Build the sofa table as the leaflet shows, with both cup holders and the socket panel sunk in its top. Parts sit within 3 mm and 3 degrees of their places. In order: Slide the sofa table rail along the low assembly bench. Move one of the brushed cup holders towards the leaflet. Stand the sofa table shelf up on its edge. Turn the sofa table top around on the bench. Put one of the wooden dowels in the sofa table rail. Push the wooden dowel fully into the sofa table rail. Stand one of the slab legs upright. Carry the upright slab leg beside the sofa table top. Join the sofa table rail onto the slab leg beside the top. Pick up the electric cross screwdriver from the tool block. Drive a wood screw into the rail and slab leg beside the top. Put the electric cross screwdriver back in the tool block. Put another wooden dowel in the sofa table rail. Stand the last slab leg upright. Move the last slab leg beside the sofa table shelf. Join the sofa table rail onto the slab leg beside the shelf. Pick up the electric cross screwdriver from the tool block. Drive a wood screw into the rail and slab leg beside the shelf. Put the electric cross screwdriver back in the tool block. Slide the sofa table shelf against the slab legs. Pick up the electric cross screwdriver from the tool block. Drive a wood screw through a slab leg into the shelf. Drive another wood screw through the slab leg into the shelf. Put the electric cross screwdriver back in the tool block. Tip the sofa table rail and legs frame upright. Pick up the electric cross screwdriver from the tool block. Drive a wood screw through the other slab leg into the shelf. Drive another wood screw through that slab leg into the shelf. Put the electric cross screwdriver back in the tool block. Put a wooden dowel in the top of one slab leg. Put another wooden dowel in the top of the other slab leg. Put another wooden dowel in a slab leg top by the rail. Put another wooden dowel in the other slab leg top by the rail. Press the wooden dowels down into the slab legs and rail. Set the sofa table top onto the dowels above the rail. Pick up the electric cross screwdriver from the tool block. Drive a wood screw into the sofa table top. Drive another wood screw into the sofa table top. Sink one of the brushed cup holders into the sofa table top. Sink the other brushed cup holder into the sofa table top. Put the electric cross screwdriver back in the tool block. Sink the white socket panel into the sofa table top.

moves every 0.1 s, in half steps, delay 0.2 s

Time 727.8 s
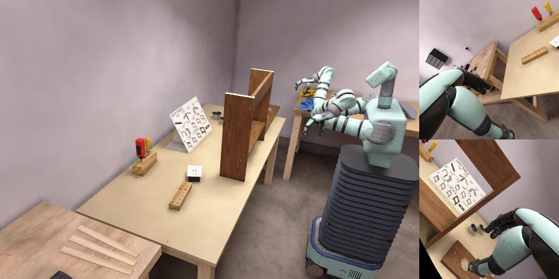C528 R663657738476596515410472533050t512508604i518570605m503570606e682674681 L618645549484598492595518527072t512503604i518418605m503418606e648651611

R534518511e497488497 L412542467500492500500
R534518511498500499500e496488499 L411542465501492503500
R534518513498500499500e497488503 L411542465501494503500
R536518514498500499500e498486506 L412540467501494503500
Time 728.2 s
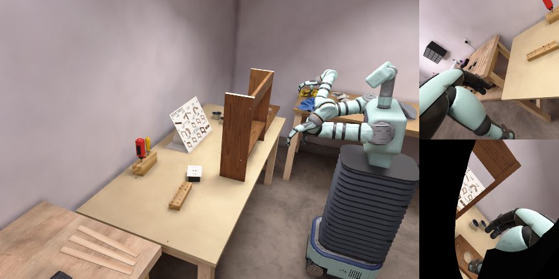C528 R670662741476596514410473534050t512508604i518570605m503570606e681671679 L598656542486599492593515532072t512503604i518418605m503418606e643663602

R536520512496500499500e496486505 L411540469501494503500
R536520512e498486508 L411540469501494503500
R536520514498502499500e497486510 L411540469501494503500
R534518513e499484515 L416538468501494503500
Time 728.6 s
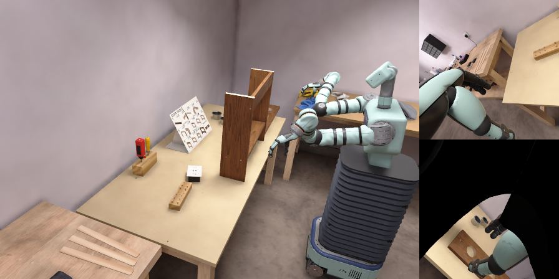C528 R677667744476596511410473535050t512508604i518570605m503570606e679666679 L577666534487599493592514537072t512503604i518418605m503418606e640670589

R530516512498500499500 L429534473501496503500
R524510510498500499500 L444526480501496503500
R518506508 L460516487
R513504504498500499500 L475506494
